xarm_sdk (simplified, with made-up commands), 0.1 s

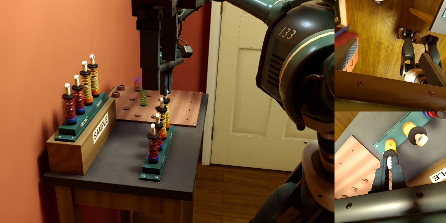R 406 -135 144, 0 0 -100, 45 89 0, 7. L 316 366 388, 0 0 -100, 0 -100 0, 110. Base. Camera 218 835 547, 17 -89 -43, -98 -19 1
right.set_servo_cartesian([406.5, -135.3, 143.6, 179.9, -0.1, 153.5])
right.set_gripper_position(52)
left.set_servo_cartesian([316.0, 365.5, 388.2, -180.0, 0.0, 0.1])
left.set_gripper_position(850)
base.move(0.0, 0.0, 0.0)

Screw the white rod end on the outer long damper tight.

right.set_servo_cartesian([407.0, -136.1, 143.6, 179.4, 0.0, 124.5])
right.set_gripper_position(0)
left.set_servo_cartesian([316.2, 365.6, 388.2, -180.0, 0.0, 0.1])
base.move(-0.1, 0.0, 0.0)
